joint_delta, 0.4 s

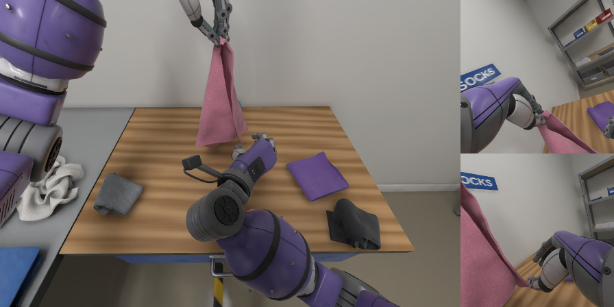R joints 42 7 -57 123 -62 -102 112, 475 -44 972, 85 10 -52, 30 -90 32, 30, tips 15 25 124, 21 69 125, 4 69 125, -12 70 121. L joints 96 25 -31 93 81 -77 -12, 568 18 1177, 18 -38 -91, -40 82 -42, 0, tips 17 -37 125, 21 -51 126, 4 -49 123, -12 -47 120. Torso joints 424. Base. Head 0 50. Camera 166 0 1302, 64 0 -77, 0 -100 0

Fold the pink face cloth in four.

R504462509430486504559501t500500500 Lt502469486i498520491m501505498r500500500 B500500500 E500499
